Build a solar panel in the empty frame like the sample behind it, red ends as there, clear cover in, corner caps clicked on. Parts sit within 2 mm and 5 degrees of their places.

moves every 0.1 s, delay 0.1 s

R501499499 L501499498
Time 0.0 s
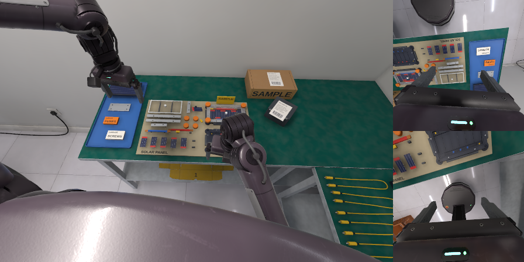C558 R526648309500600500597500478110e554624229 L437618357500600500403500522110e401515299

B500500496
B501500486
B502501472
B502501459
L502499500 B503501448
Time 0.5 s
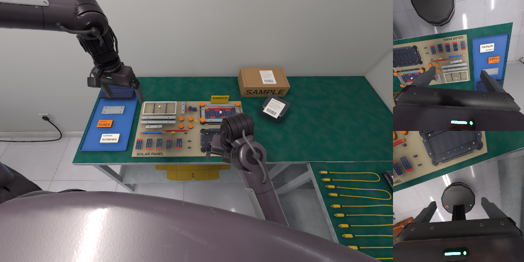C558 R526648310500600500597500478110e555624230 L438618357500600500403500522110e400515298

B504500440
R501500498 B504501433
B504501429
B504501428
B504501429
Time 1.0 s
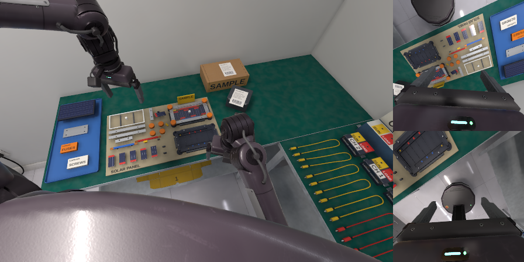C558 R526648309500600500597500478110e554624230 L438618357500600500403500522110e399515296

B504501433
B504501440
B503501450
B502500461
B502500473
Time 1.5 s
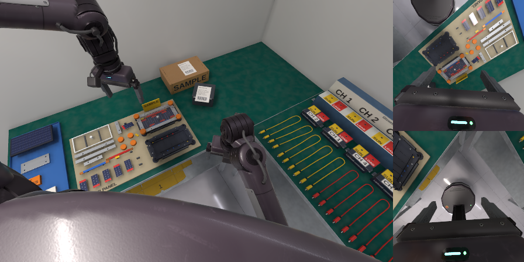C559 R526648309500600500597500478110e554624229 L437618357500600500403500522110e400515297

B501500486
hold
hold
hold
hold
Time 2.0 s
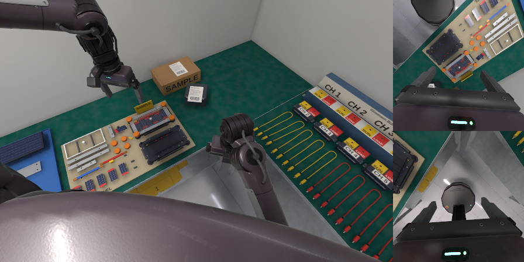C558 R526648309500600500597500478110e555624229 L437618357500600500402500522110e401515299

hold
R501500499 L501500499
R501505499e499506502 L501505498e502506502
R500513498e499514502 L500513498e502514502
R500520498e499519501 L500519498e502521502
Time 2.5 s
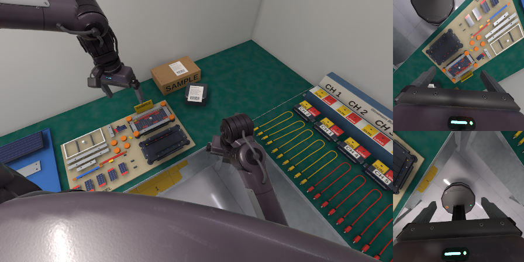C558 R526648310500600500597500478110e554623229 L437618357500600500403500522110e401515300

R501524499e500520501 L501523499e502523503
R501524499e500520501 L501523499e502522503
R501521499e499520501 L501520499e502521502
R501516499e499520503 L501515498e502519501
R501508498e498515504 L501508498e501513500
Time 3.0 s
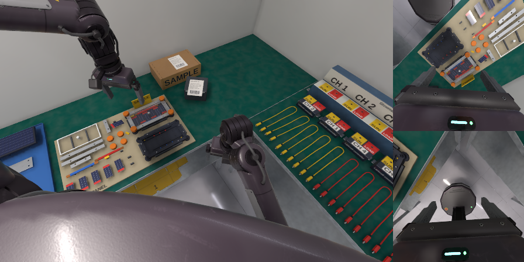C558 R526650309500600500597500478110e555623228 L437619357500600500403500522110e401515300

Re498506503
hold
hold
hold
hold
L500499499
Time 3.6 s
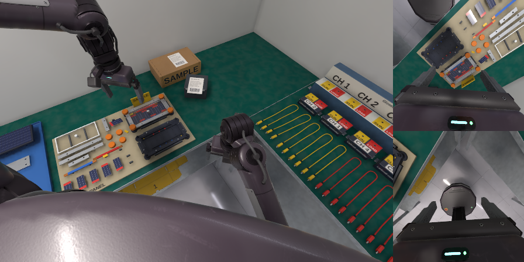C558 R526648309500600500597500478110e554624229 L438618357500600500403500522110e401515300

L497498499
L492498499501500500500
L487497500502500500500
L483497501503500500500
L479497501503500501500e493498491
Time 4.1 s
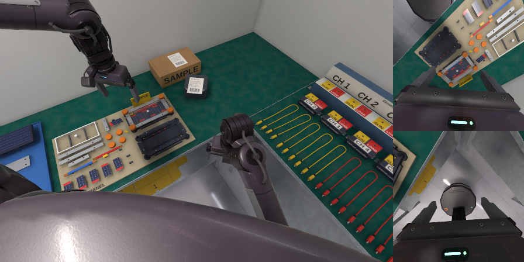C558 R526648309500600500597500478110e554624229 L433617358500600502403500522110e399516298

L475497500503500501500e493497490
L472497499503500500500e488500486
L470499498504500500500e486503485
L468501496504501500500e485505483
L468503494504502499500e484507482
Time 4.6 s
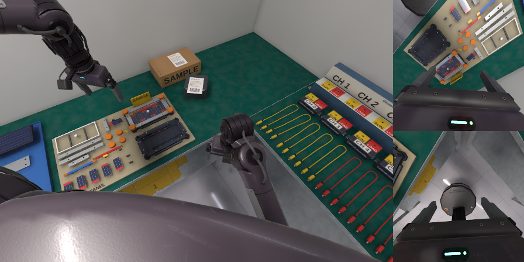C558 R526648309500600500597500478110e554624229 L417617358500600508403498523110e392516290

L469506492504502499500e483510481
L471509490503503499500e484512481
L474511488503505499500e485514482
L476512487502507500500e486514482
L478513486502510500500e488515484
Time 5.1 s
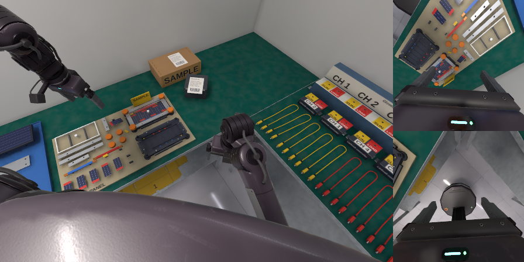C558 R526648309500600500597500478110e555625229 L401622354504599514405500530110e382522278

L480514485501512501500e489516485
L484516484501514501500e490517487
L488518484500516501500e491519489
L493520485500517500500e492522491
L497522485500519500500e493525493
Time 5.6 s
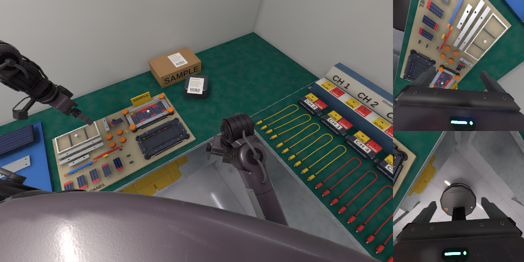C558 R526648310500600500597500478110e555624229 L392631347508599514416499554110e376531270

L502522487500521500500e495525497
L508523488500523500500e496525499
L512523489500524500500e497525501
L516521492501525500500e499522505
L518520494501526500500e501521509
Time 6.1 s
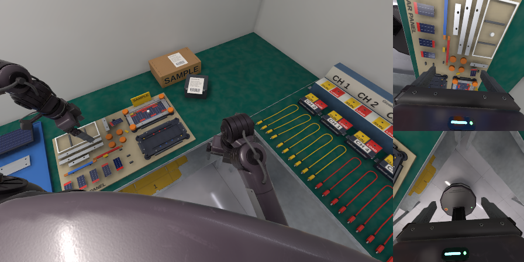C558 R526648310500600500597500478110e555624229 L395645341514599510446499584110e374543267

L520519496501527500500
L521517497501528500500
L521514499502528501500
Re499500501 L520512501502528502500e505512515
L518510501502527502500e506508517
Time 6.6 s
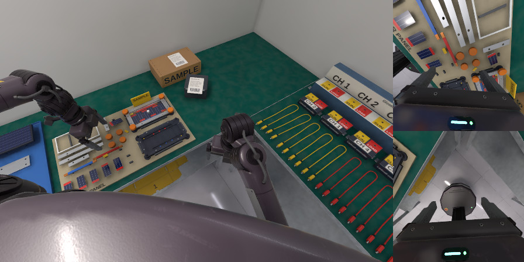C558 R526648309500600500597500478110e555624229 L406655340517599504496497600110e375553272

L519508504503531502500e507507520
L517506504502530503500e508507520
L513503504502526504500e507504517
L510501505502524504500e507501515
L507500505502522504500e507499515
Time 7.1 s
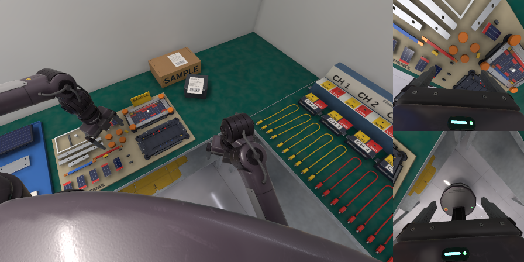C558 R526648309500600500597500478110e554624229 L414658342512599500547494588110e378556281

L505500504502520503500e506498513
L504498505502519503500e506499512
L502497505501517504500e506496512
L501497505501514504500e506496511
L500496504501512504500e505497509
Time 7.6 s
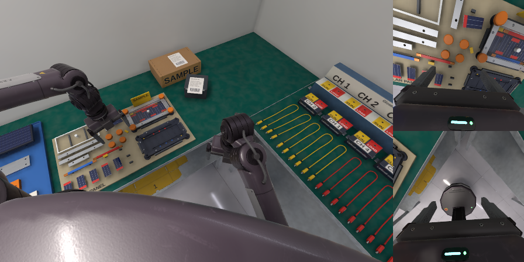C558 R526648309500600500597500478110e554624229 L415658346505600499576497565110e381555287

L500497503501510503500e504497507
L500497502501508502500
L500497501500506502500
L500498500500504501500
hold
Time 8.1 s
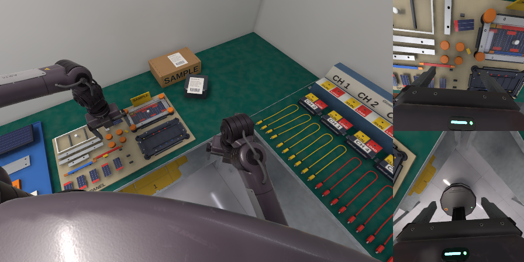C558 R526648309500600500597500478110e554624229 L415657347500600500586500552110e383554290

hold
L501499499
hold
hold
L502498498
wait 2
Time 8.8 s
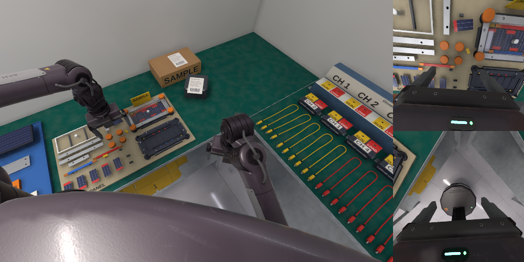C558 R526648309500600500597500478110e554624229 L415657347500600500586500551110e383554290

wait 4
L501500495500495500460
L501501491500489500460
L501503486500481501460
L501505481500472501460
L502506476500466500473
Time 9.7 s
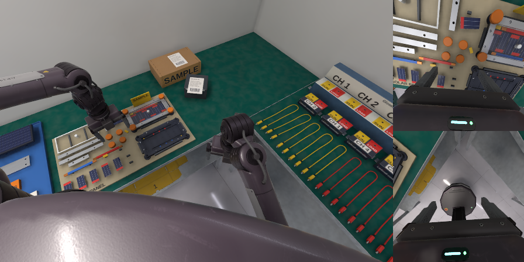C558 R526648309500600500597500478110e554624229 L415658344500600500576500565093e382554288

L502507474500462500500
L502508473500461500500
L502508473500461500500
L502507473501460500500
L502506474501461500500
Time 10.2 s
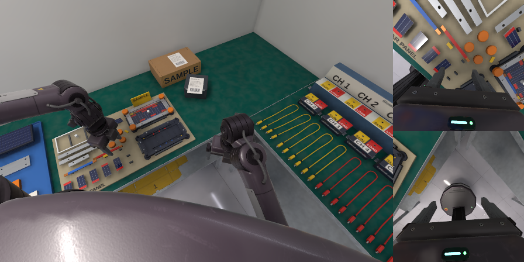C558 R526648309500600500597500478110e554624229 L416662331500600500515500599066e378554280

L502505476500464500500
L502504479500469500500
L502502485500478500500
L501501490500486500500
L501502495500493500500
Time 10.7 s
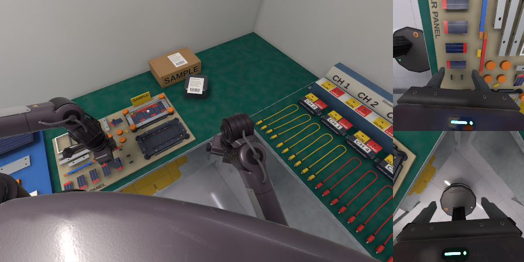C558 R526648310500600500597500478110e554624229 L417665319500600500454499589066e375554274

L501503497
hold
hold
L500499499500500500500
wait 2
L501499499
hold
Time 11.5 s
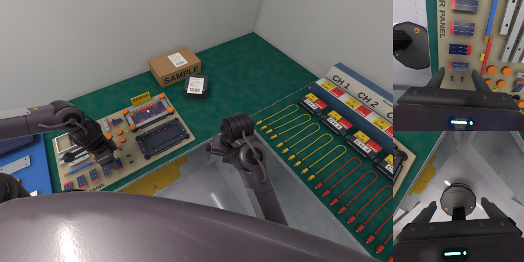C558 R526648310500600500597500478110e554624229 L417667318500600500449500586066e375554274

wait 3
L501509499
L502519499
L502519499e504504513
L501515499
L501509500
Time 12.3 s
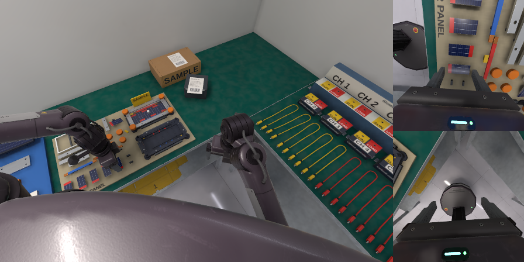C558 R526648310500600500597500478110e554624229 L417673318500600500449500586066e377555278

L500505498
L500502498
hold
L501499499
L501499500500500500488
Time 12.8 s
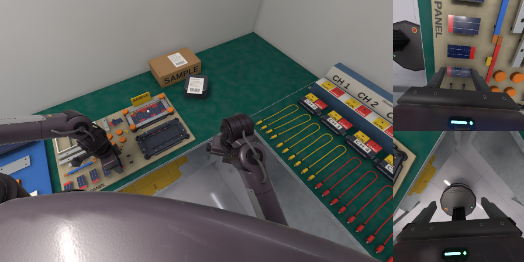C558 R526648310500600500597500478110e554624229 L417676318500600500449500586066e377556279

hold
hold
hold
hold
hold
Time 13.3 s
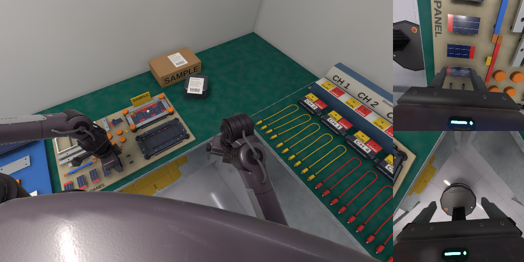C558 R526648310500600500597500478110e554624229 L417676318500600500449500586058e377556279

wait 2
L500494498
L502489499
L507484504
L515481510
L527485518
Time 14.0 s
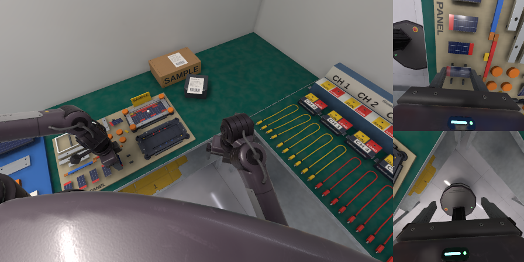C558 R526648310500600500597500478110e554624229 L419671320500600500449500586058e377555278

L538493526
L546497533e528510546
L551499536e535508549
L552499537
L552499536
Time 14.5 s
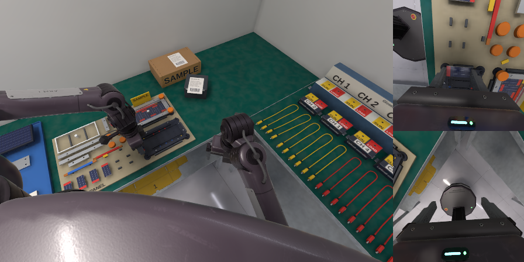C558 R526648309500600500597500478110e554624229 L442669336500600500449500586058e389559297

L552499536
L551501535
L547501533
L542500529
L530499520e536503514
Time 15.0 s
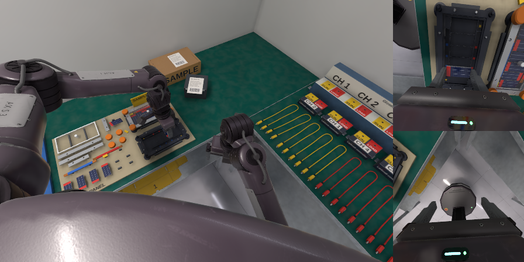C558 R526648309500600500597500478110e554624229 L469669356500600500449500586058e414565316

R500499499 L518499511e523500508
L508501505
L502504501
L500504499
hold
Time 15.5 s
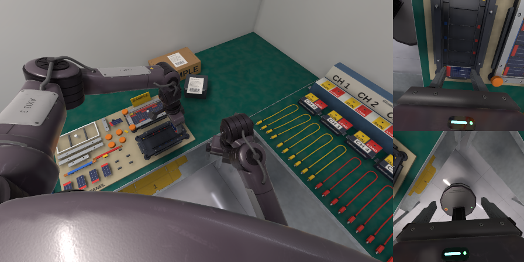C558 R526648309500600500597500478110e554624229 L477671361500600500449500586058e426566320

L500500499
hold
L500499498
hold
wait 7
L501504499
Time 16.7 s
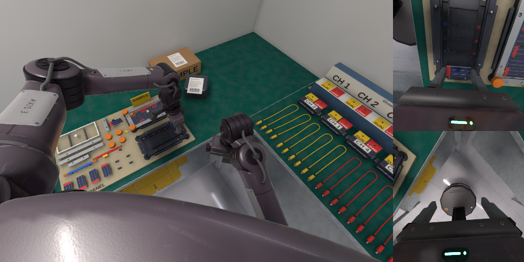C558 R526648309500600500597500478110e554624229 L476671361500600500449500586058e425566320

L501509498
L501510498
L501508499
L501505499
L501503498
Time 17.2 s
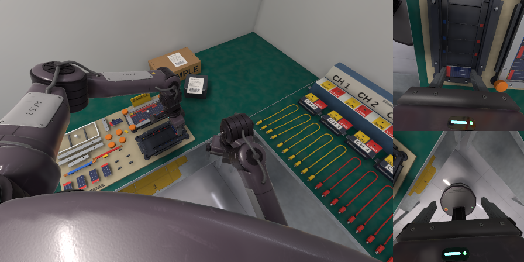C558 R526648309500600500597500478110e554624229 L476675361500600500449500586058e427569320

hold
hold
L500499499
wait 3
L500499499
L499499499
hold
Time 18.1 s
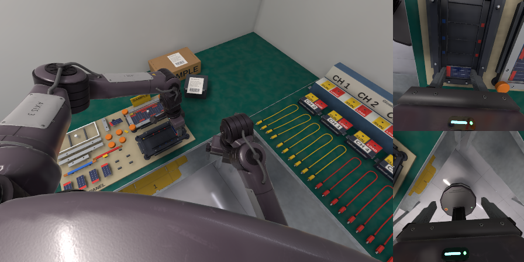C558 R526648309500600500597500478110e554624229 L476676360500600500449500586058e427569320

hold
hold
L501499499500500500510
L501499499500500500505
hold
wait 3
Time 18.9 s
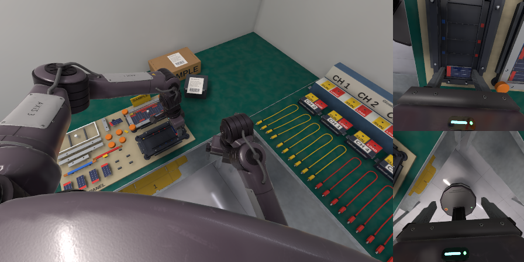C558 R526648309500600500597500478110e554624229 L476676361500600500449500586063e427569320

L500497498
L500493498
L501492499500500500473
L501495499
hold
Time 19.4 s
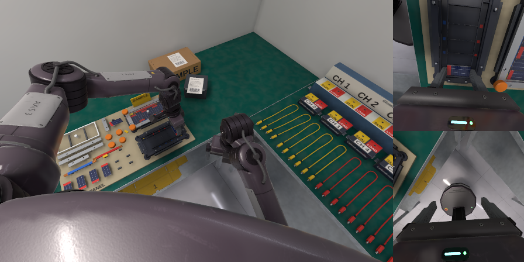C558 R526648309500600500597500478110e554624229 L476674360500600500449500586049e426568320

hold
L500501499
L500505499
L500507499
L501507498
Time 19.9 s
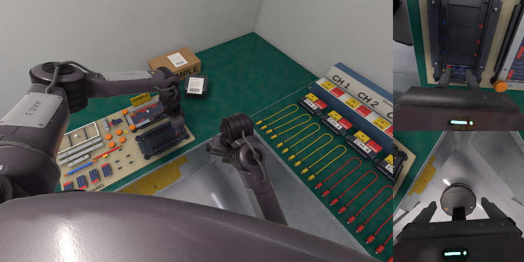C558 R526648309500600500597500478110e554624229 L476675361500600500449500586036e427569320

L501508498
L500508498
L500509498
hold
hold
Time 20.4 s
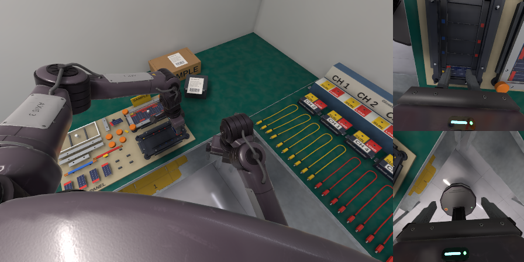C558 R526648310500600500597500478110e554624230 L476677362500600500449500586036e428570321

L500504498
L500500498
L500495498
L499488497500500500530
L494475494
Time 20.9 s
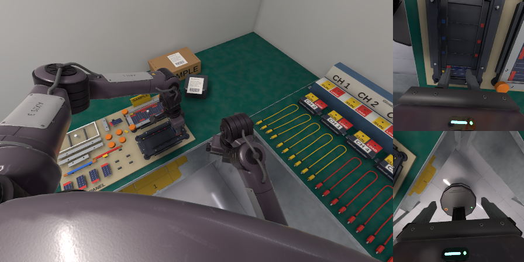C559 R526648310500600500597500478110e554624229 L476676360500600500449500586036e427569319

L487469488e478481497
L475478480
L464493473
L455500468
L451500464
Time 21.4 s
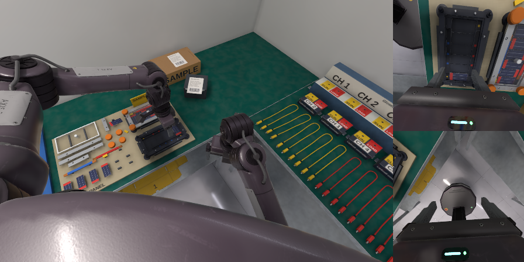C558 R526648309500600500597500478110e554624229 L465665353500600500449500586066e411562315

L449499462
L450499462
L450499463
L450500463
L450500463
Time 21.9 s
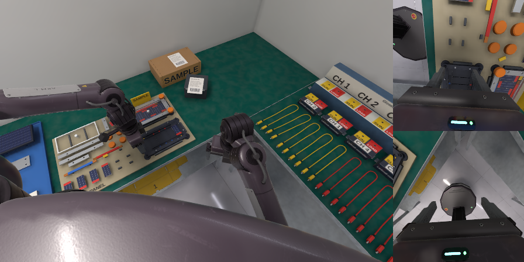C558 R526648309500600500597500478110e554624229 L437665333500600500449500586066e386558295

L451499464
L455499466
L461499470
L472499479
L483500487
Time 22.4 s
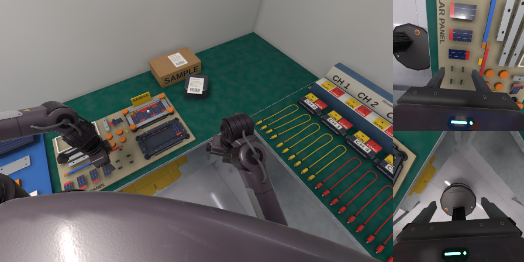C558 R526648310500600500597500478110e554624230 L411666315500600500449500586066e374552269

L492502494
L498503497
hold
hold
hold
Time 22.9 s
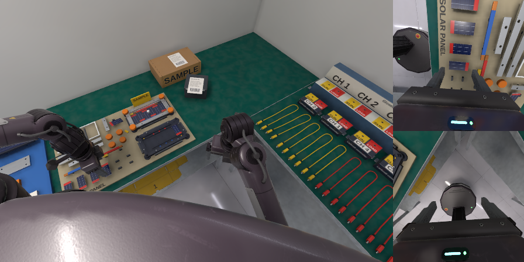C558 R526648310500600500597500478110e554624229 L406667311500600500449500586066e373550264

hold
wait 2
L501510500
L501519500
L500519499
L500514499
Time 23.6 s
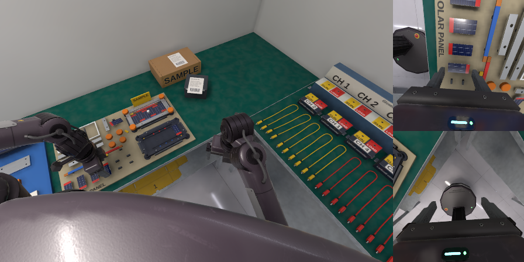C558 R526648310500600500597500478110e554624229 L406672312500600499449500586066e373552267

L501509499
L501505498
L501502499
hold
hold
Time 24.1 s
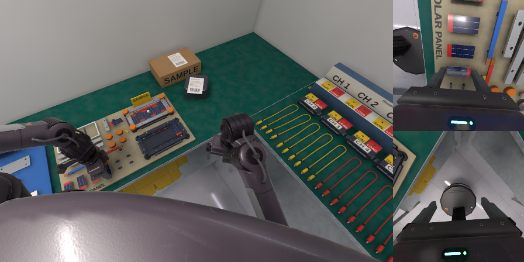C558 R526648310500600500597500478110e554624229 L406676312500600500449500586066e374553271

L500499499501500500489
hold
hold
hold
hold
hold
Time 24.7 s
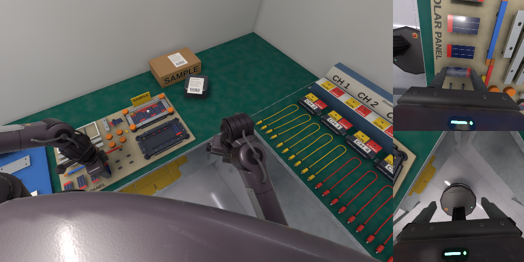C558 R526648310500600500597500478110e554624229 L406676312500600500449500586058e374553270

L501499499
L501499499500500500496
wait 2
L501495499
L502489500
L506484503
L513481507
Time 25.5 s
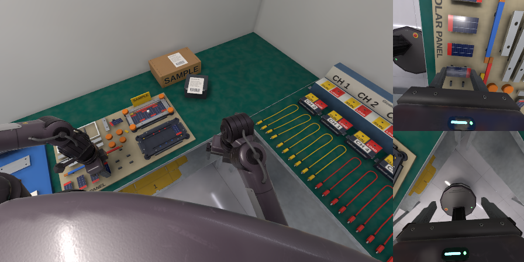C558 R526648310500600500597500478110e554624229 L407673312500600500449500586058e374552269

L524487516
L534495523
L541498528e517510544
L545497532
L546497533
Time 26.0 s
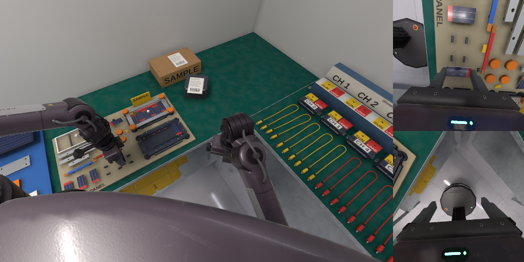C558 R526648310500600500597500478110e554624229 L424669324500600500449500586058e378555281

L547499530
L547499531
L548499532
L547500532
L547500532
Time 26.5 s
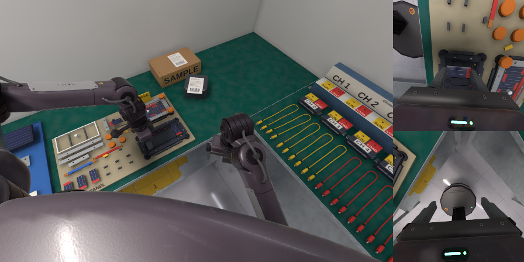C558 R526648310500600500597500478110e554624229 L450669342500600500449500586058e395561304

L543500529e542506527
L536500525e539503522
L526499518
L516499510
L508502504
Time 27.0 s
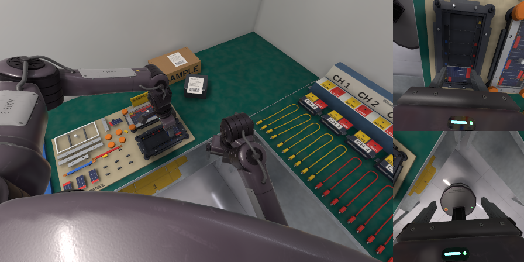C559 R526648309500600500597500478110e554624229 L469669356500600500449500586058e416563317

L502504500
L500503498
L500501499
L500500499
hold
